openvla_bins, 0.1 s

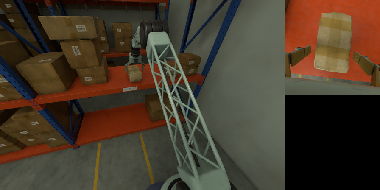R -96 -290 1172, -9 52 85, 97 -15 20, 176. Base. Head -15 38. Camera 1651, 0 -79 -62

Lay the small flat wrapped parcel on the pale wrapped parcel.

133 129 110 128 128 128 255 128 128 128 128 128
